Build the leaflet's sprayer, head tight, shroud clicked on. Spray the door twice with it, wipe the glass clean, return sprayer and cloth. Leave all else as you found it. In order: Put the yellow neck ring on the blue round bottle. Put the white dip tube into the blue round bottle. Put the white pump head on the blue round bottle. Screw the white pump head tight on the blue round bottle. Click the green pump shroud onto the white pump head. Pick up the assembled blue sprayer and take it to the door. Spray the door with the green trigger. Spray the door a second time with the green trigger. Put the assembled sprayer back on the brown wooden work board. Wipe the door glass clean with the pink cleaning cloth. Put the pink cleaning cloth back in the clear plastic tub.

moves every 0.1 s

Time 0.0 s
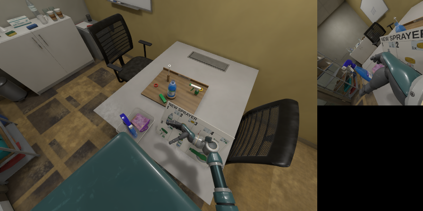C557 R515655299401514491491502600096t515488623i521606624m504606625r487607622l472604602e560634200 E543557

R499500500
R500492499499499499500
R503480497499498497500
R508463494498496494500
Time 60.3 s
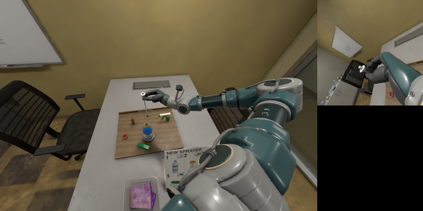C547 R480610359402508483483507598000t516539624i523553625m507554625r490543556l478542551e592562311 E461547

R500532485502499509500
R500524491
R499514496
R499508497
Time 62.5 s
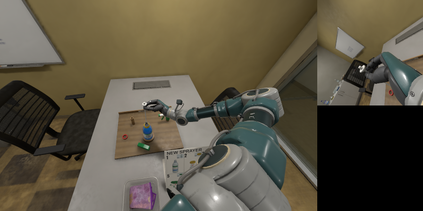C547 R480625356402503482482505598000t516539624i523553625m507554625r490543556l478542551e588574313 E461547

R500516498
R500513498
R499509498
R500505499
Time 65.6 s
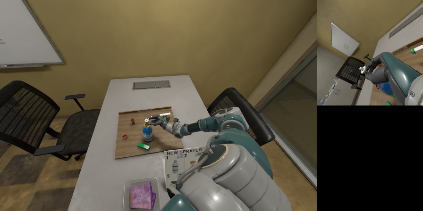C547 R481662356402503482482505598006t515536625i524556625m507557625r490543556l478542551e574599313 E461547

Rt500487500i500514500m500513500
Rt500485499i500516500m500515500r500498507l501498506
Rl500499504
Rt500494500r500500504l500500502
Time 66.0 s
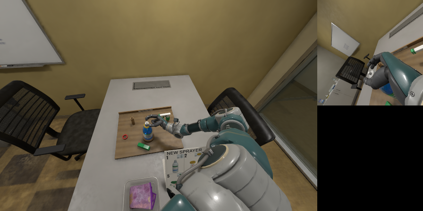C547 R481662356402503482482505598038t515521624i524573625m507573625r490541563l478539557e574599313 E461547

Rr500500502l500500502
Rr500500502
hold
Rr500500502l500500502
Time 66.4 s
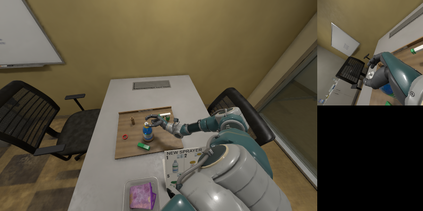C547 R481662356402503482482505598040t515519625i524574625m507574625r490541565l478539558e574599313 E461547

Rr500499501
hold
hold
hold
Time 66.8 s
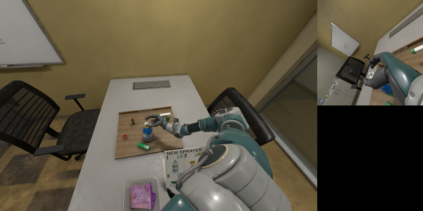C547 R481662356402503482482505598040t515519625i524574625m507574625r490540566l478540560e574599313 E461547

hold
hold
R500491499
R502481500
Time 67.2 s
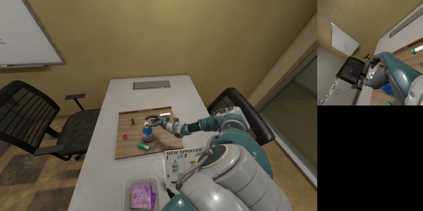C547 R481660356402503482482505598040t515519625i524574625m507574625r490540566l478540560e574598313 E461547

R506472503
R510470504
R509477504
R506486502
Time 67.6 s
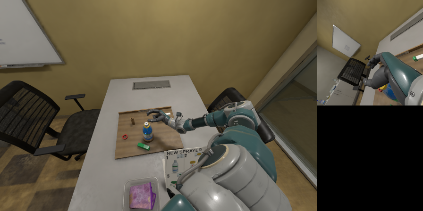C547 R484650358402503482482505598040t515519625i524574625m507574625r490540566l478540560e580590314 E461547

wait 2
R500499499
R500499499
hold
Rt500499500i500502501m500501500
Rt500493501i500509502m500505501r500499505l501499501
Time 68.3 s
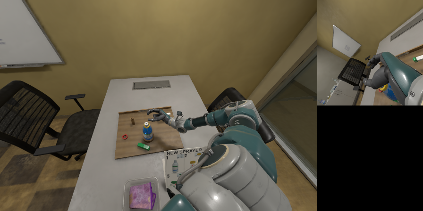C547 R484649358402503482482505598040t515519625i524575625m507574625r490540566l478540560e580589314 E461547

Rt500482501i499519502m499516502r499502526l502497515
Rt500474499i498526499m498525501r497529551l499510539
Rt500475497i497520497m498525499r496556550l494543547
Ri498513497m498518498r498558530l491562529
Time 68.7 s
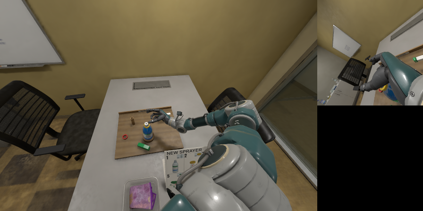C547 R484649358402503482482505598089t515495625i522601626m505598627r488562616l478548598e580589314 E461547

Rr500541507l494551507
Rr501520498l499526495
Rr500510498l501510496
Rl500506497
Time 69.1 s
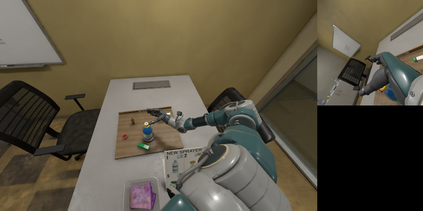C547 R484649358402503482482505598096t515488623i521604625m504606625r488604622l472599605e580589314 E461547

hold
hold
hold
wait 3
R494497504501500496500t500509502i500496501m500496500r500496500l500497502
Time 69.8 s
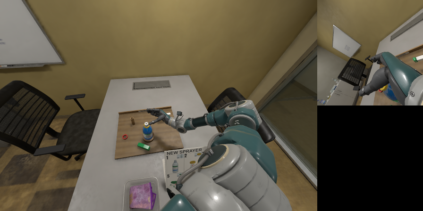C547 R484649359402503482482505598096t515488623i521604625m504606625r487607621l472604602e580589314 E461547

R488495512502500491500t500515502i500490501m500490500r500490500l501493504
R486495520504500483500t500517501i500489500m500488500r500488500l501491504
R490499524505499476500t500512500i500493499m500488500r500488500l501491504
R499504526505499472500t500510500i500493499m500488500r500487500l500492503
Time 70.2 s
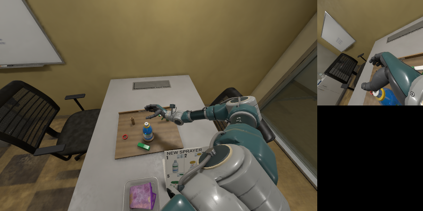C547 R480650367406529482482504598072t515506624i521592625m504593625r487593621l473594607e580585316 E461547

R509509525506499471500t500512500i500489500m500488500r500488500l500491502
R517514523506500471500t500507500i500488500m500488500r500488500l500491501
R523517523506500470500t500505500i500489500m500494500r500495500l500493500
R527520522506500470500t500503500i500495500m500495500r500495500l500494500
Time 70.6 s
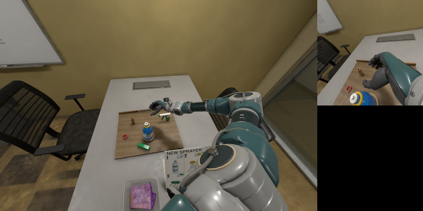C547 R488657378425565485483503599050t515514625i521578625m504581625r487581621l473583609e580581317 E461547

R529522522506499470500i500497500m500496500r500497500l500496500
R531526520506499471500i500498500m500498500e495505502
R533526521506499471500t501511498i500492499m500496499
R536529519506500470500t500502500i500498500m500499500
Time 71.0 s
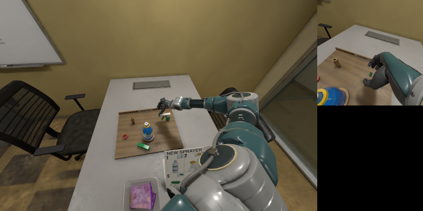C547 R503669388457590491483502599039t516521624i521573625m504577625r487578621l473580609e579582318 E461547

R536527521506500471500t500499500i500502500
R534527519505500473500
R531525516505500477500
R522518510504500484500
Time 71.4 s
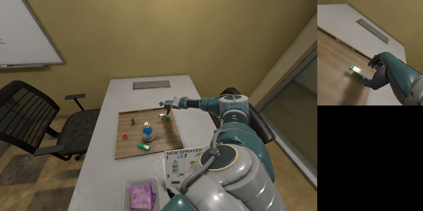C547 R517680396491600498484501599044t515517624i521577625m504577625r487578621l473580609e574586320 E461547

R512510505502500490500
R504503501
hold
hold
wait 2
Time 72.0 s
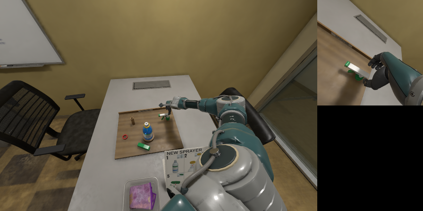C547 R520681397497600498484501599044t515517624i521577625m504577625r487578621l473580609e572588320 E461547

R499504498
R499509499
R498516499500500499500
R498519499
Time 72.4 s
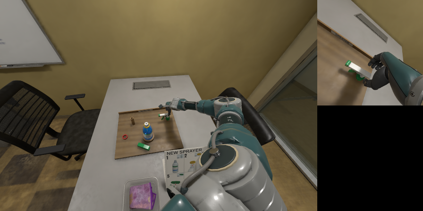C547 R519685397497600498484501599044t515517624i521577625m504577625r487578621l473580609e570590321 E461547

R499518498
R500514498
R500509498
R499504498
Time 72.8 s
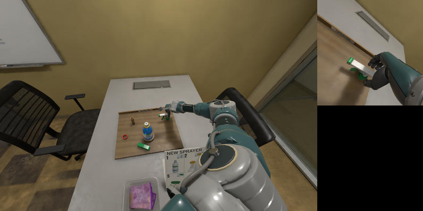C547 R519692397498600498484502599044t515517624i521577625m504577625r487578621l473580609e566595320 E461547

hold
R500499498
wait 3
Rt500505500i500495500m500495500r500495500l500494500
hold
Ri500495500m500495500r500495500l500494500
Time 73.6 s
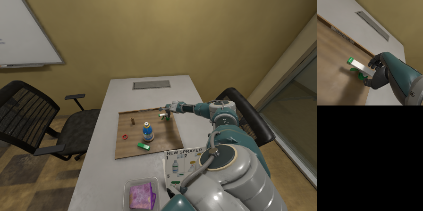C547 R519692397497600498484501599038t515520624i521573625m504573625r487574622l473576609e566595320 E461547

Rt500504500i500495500m500495500r500495500l500494500
Rt500504500i500495500m500495500r500495500l500495500
Ri500495500m500495500r500495500l500495500
Rt500504500i500495500m500495500r500495500l500495500
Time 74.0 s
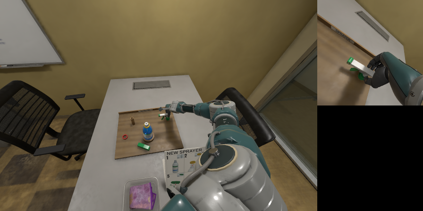C547 R519692397497600498484501599028t515525624i521568625m504567625r487569622l472569609e566595320 E461547

Rt500504500i500495500m500495500r500495500l500495500
Rt500504500i500495500m500495500r500495500l500495500
Rt500504500i500495500m500495500r500495500l500495500
Rt500504500i500495500m500495500r500495500l500495500
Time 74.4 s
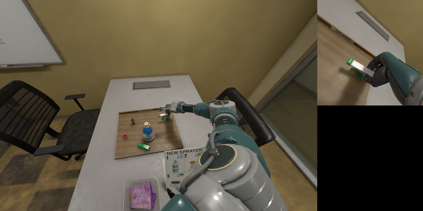C547 R519692397497600498484501599018t516529624i521562626m504562626r487563622l472563609e566595320 E461547

Rt499505500i500497500m500500499r500495500l500495500
Rt500506499i500496499m500498499r500494500l500496500
Rt501519493i500490496m500494497r501497499
Rt503530487i499483493m501490496r501495498
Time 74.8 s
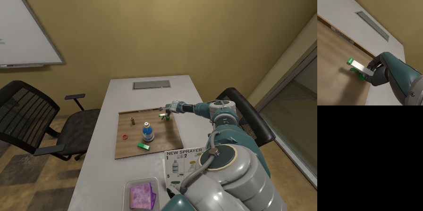C547 R519692397498600498484501599015t516531625i521561626m504561625r487560623l472558609e566595320 E461547

Rt504533484i499481492m501490496r501493497
Rt503533485i499480492m501489496r500495498l500498500
hold
R499499497r501495498
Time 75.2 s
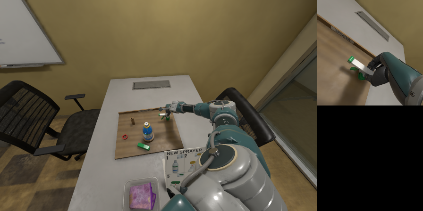C547 R519692397498600498484501599013t517533624i521561626m505560625r487559622l472557609e566595320 E461547

hold
hold
R499495497
R499489497
R499478497
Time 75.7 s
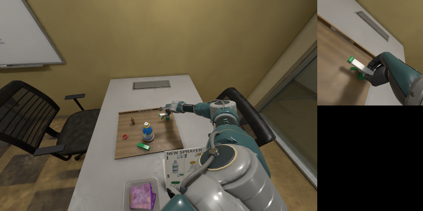C547 R519691397498600498483501599013t517533624i522561626m505560626r488559622l472556609e567594320 E461547

R497468496501499500500e512480503
R490460492501494500500
R482456488501487501500
R471453483501480502500
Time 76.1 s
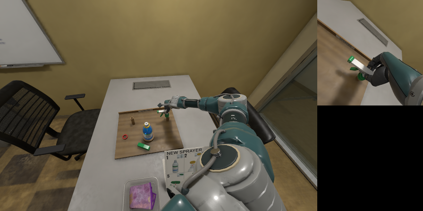C547 R515676395497600500475500597013t517533624i522561626m505560625r488558621l472556609e573585321 E461547

R465453478501474502500t500532485i498479491
R462454476501471502500
R465457476502471502500
R468461478502472502500
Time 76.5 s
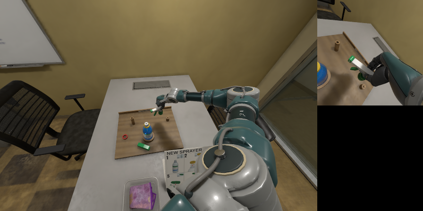C547 R501658387495600500442497581012t517533624i520561626m505560625r488558621l472556609e578576321 E461547

R471465479502473502500
R473468480501474503500
R476471481501474503500
R478473481501474502500
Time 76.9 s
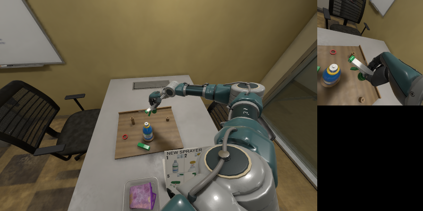C547 R492647380493600500419494558012t517533624i520561626m505560625r488558621l472556609e578573321 E461547

R479475481502473502500
R481477481502471502500
R484479481502470502500t499531485
R486483481502469503500
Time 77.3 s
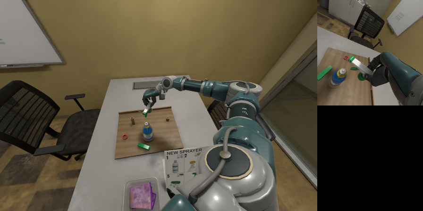C547 R483636372490599498402491518012t517533624i520561626m505560625r488558621l472556609e576573323 E461547

R489486482502469503500
R493491482502469502500e485505508
R496494483502469502500
R499498484502469502500
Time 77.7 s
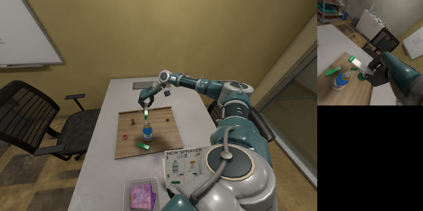C547 R480632365488599496404487475012t517533624i520561626m505560625r488558621l472556609e570576326 E461547

R502500485502469502500
R504504485502469502500t498531486
R506507485502469502500
R509511486502470502500
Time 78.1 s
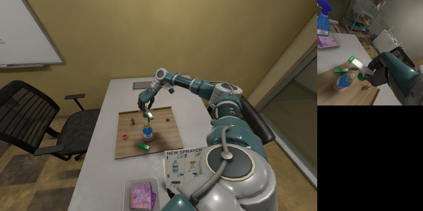C547 R481633360486599493424485437012t517533624i520561626m505560625r488558621l472556609e564579328 E461547

R511513488502472501500
R510516490501478501500
R507516493501485500500e489504503
R504513496501493500500
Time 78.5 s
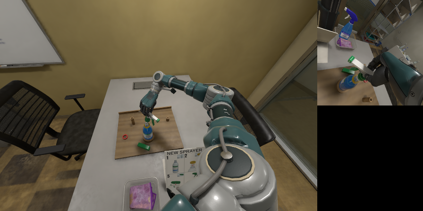C547 R485640356487599490448485416012t517533624i520561626m505560625r488558621l472556609e559582329 E461547

R501507498
R500503498500500500500
hold
hold
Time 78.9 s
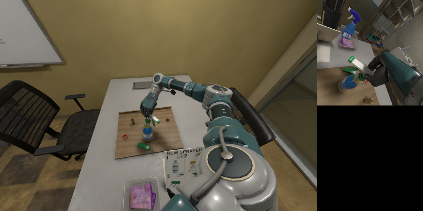C547 R485642356487599490450485415012t516533624i520561626m505560625r488558621l472556609e558583329 E461547

hold
hold
R498503498499500500500
R496508499498500500500
R496511499
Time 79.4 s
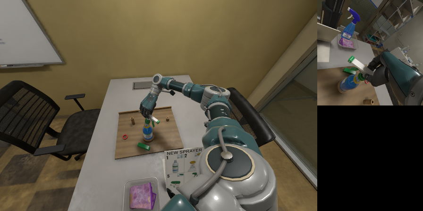C547 R484644356487599489450484415012t516533624i520561626m505560625r488558621l472556609e557584329 E461547

R498511499
R499508498
R499506497t497531486
R497504497
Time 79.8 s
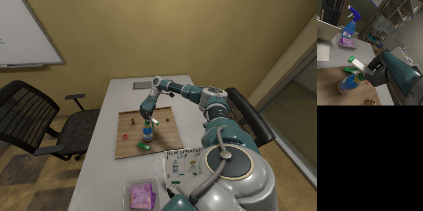C547 R484647356487598488450483415012t516533624i520561626m505560625r488558621l472556609e555585329 E461547

R496504497
R496503498
R496503497
R496503497
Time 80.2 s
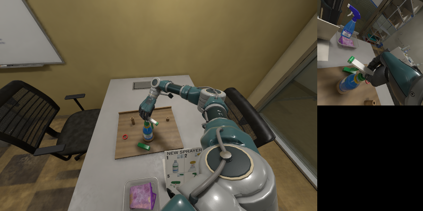C547 R482649355487598489450484415012t516533624i520561625m505560626r488559622l472556609e554586329 E461547

R496503497500499498500
R494503498500499494500
R491503498500500490500
R490503498500500488500
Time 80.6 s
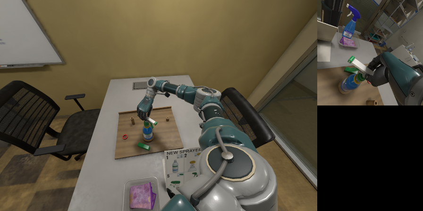C547 R480649355496599489449488415012t516533624i520561625m505560626r488559622l472556609e550586331 E461547

R491503499501500487500
R493503497503500488500
R495503495505500490500
R500504493507500495500
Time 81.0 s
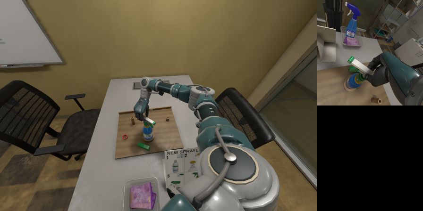C547 R478649355511599493448500415012t516533624i520561625m505560626r488559622l472556609e544585333 E461547

R504504493507500501500
R507503496503500505500
R507503501499500506500t498530487
R503504503496500503500
